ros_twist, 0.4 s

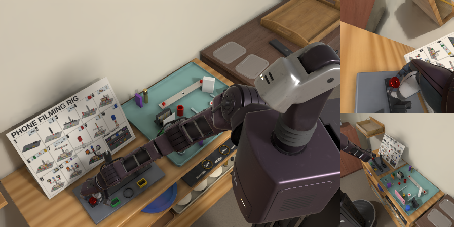R 526 -279 35, -1 -1 -100, 96 -28 -1, 16, tips 17 20 104, 12 60 105, 6 38 58, -8 35 52, -18 35 47. Base. Camera 340 337 1184, -11 -64 -76, -98 18 -1

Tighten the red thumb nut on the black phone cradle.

twist: {linear: {x: 0.000, y: 0.000, z: 0.000}, angular: {x: 0.00, y: 0.00, z: 0.00}}
gripper: {position: 0.009}
thumb: {thumb_x: -0.042, thumb_y: 0.018, thumb_z: -0.001}
index: {index_x: 0.042, index_y: -0.016, index_z: 0.001}
middle: {middle_x: 0.000, middle_y: 0.000, middle_z: 0.000}
ring: {ring_x: 0.000, ring_y: 0.000, ring_z: 0.000}
little: {little_x: 0.000, little_y: 0.000, little_z: 0.000}
cmd_vel: {linear: {x: 0.000, y: 0.000}, angular: {z: 0.000}}
